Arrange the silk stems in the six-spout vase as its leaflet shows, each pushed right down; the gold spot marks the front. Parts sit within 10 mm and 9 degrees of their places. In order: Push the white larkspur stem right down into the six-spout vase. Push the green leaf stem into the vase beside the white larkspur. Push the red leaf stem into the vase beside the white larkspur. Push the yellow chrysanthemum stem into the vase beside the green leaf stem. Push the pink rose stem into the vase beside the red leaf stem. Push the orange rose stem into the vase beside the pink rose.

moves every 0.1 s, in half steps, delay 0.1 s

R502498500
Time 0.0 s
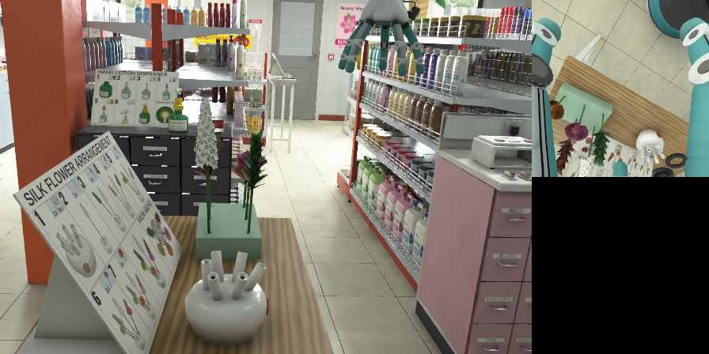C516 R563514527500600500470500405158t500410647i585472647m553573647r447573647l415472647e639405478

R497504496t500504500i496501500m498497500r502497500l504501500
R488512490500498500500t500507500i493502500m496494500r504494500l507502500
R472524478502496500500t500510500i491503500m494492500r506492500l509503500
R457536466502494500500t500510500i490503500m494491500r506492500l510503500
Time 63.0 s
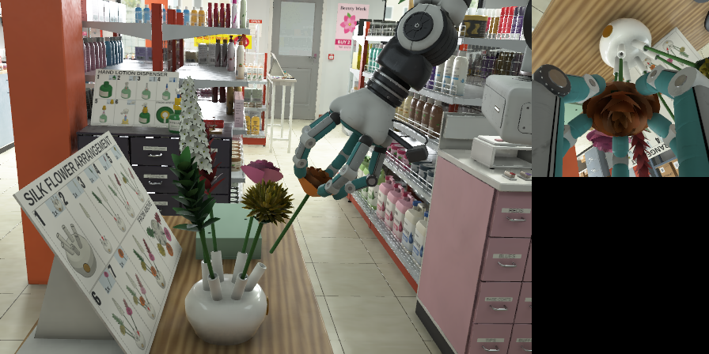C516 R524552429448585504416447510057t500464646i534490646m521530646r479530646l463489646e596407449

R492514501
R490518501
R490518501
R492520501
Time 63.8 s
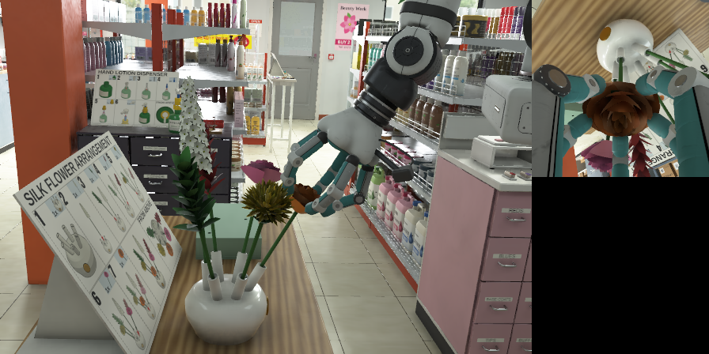C516 R519561429447585504416447510057t500464646i534490646m521530646r479530646l463489646e584414444

R484530500
R486526502
R492520503
R496508503
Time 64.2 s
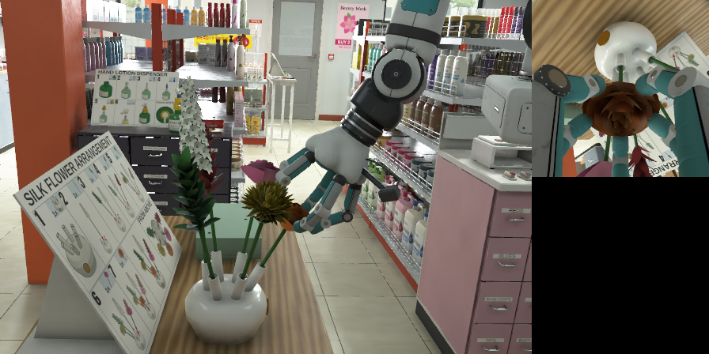C516 R515567429447585504416447510057t500464646i534490646m521530646r479530646l463489646e578418442

Rm486484492r511487495l517509494
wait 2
Rt500506498i491502497m493491496r506493497l509504497
R500500502t500499500i500500501m500499500r500499500l501500500
Ri501500500m501500500r499500500l500499500
R502496502t500499500l499500500
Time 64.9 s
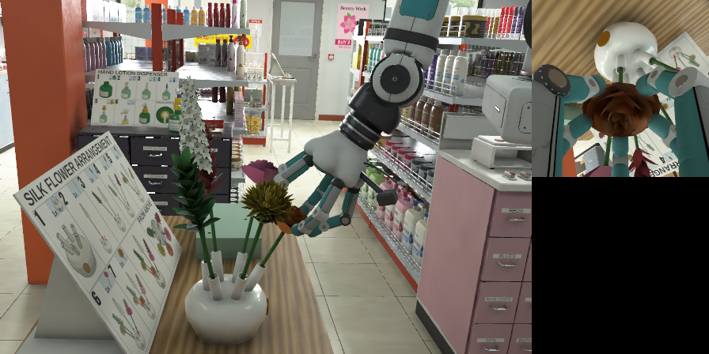C516 R515568429447585504416447510059t500463646i535490646m522531646r478531646l462488646e578418442

R506490501i500500499m500501500r500501500l499500500
R510482502t500499500i501499500l499500500
R517472504t500495500i505498500m502504500r498504500l495499500
R523460503t500489500i509496500m505508500r495508500l492497500
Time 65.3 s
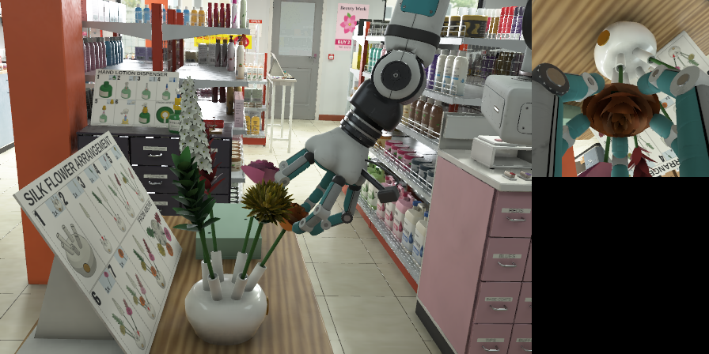C516 R516565429447585504416447510062t500462646i536490646m523532646r477532647l461488646e582416443

R531448502t500488500i511495500m507509500r493510500l490496500
R535442503r495507500l493497500
R533442503m503503500l497499500
R529450504
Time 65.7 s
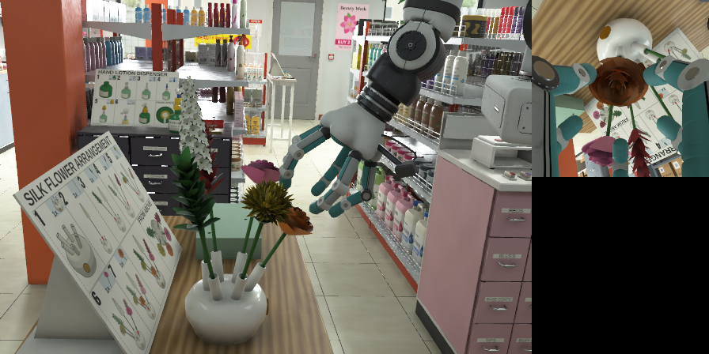C516 R522554429447585504416447510084t500450646i547485646m529541646r471540647l452484646e595407448

R523464503
R514476502
R506488501
hold
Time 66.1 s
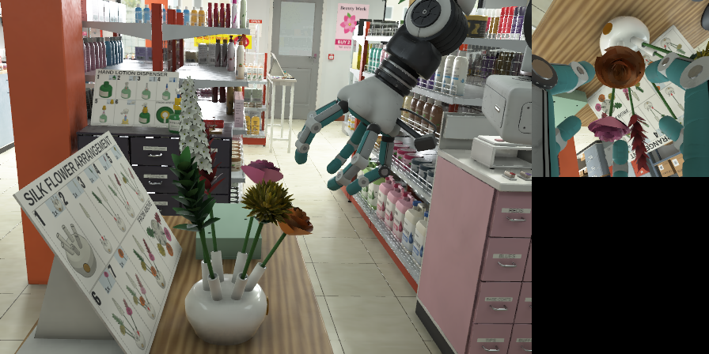C516 R526547429447585504416447510085t500449646i548484646m529541646r470541647l451484646e602404452

hold
hold
hold
hold
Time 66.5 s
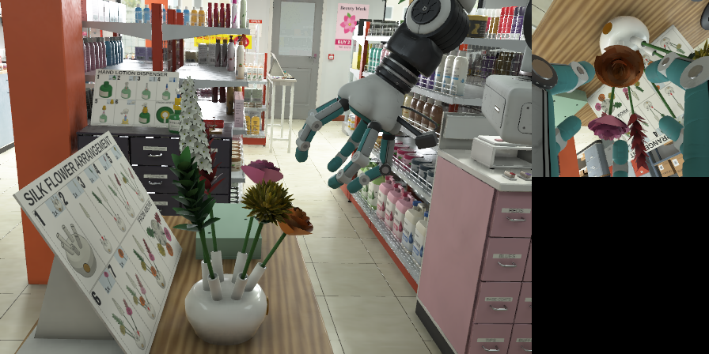C516 R526547429447585504416447510085t500449646i548484646m529541646r470541647l451484646e602404451

hold
hold
hold
hold
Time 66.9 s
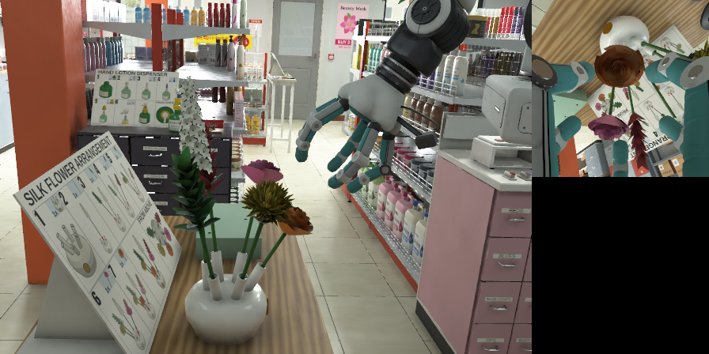C516 R526547429447585504416447510085t500449646i548484646m529541646r470541647l451484646e602404451

hold
hold
hold
hold
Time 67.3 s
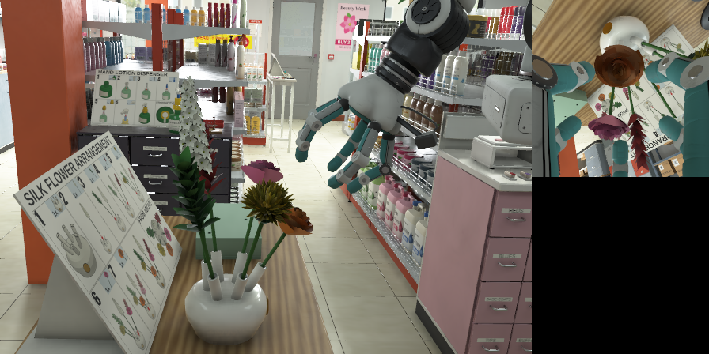C516 R526547429447585504416447510085t500449646i548484646m529541646r470541647l451484646e602404451

done
